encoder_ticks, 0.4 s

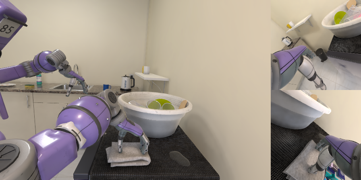R joints 36 82 0 115 53 -84 64, 462 -461 38, 1 0 -100, 77 -64 0, 69, tips 15 7 126, 21 90 126, 4 91 125, -12 90 122. L joints 131 21 -77 106 -110 100 -99, 500 -12 172, 0 0 -100, -100 0 0, 96, tips 15 12 123, 21 -106 124, 4 -106 125, -13 -107 122. Torso joints 414. Camera 82 -749 362, 79 59 -19, 61 -79 7
2455,2985,2048,3361,2652,1090,2777,69,15,7,126,21,90,126,4,91,125,-12,90,122,3533,2292,1174,3258,793,3182,918,96,15,12,123,21,-106,124,4,-106,125,-13,-107,122,414

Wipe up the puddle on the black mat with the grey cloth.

2459,2986,2035,3358,2651,1096,2779,69,15,5,125,21,89,126,4,89,125,-12,86,122,3532,2291,1173,3257,792,3181,918,96,15,12,123,21,-106,124,4,-106,125,-13,-107,122,415
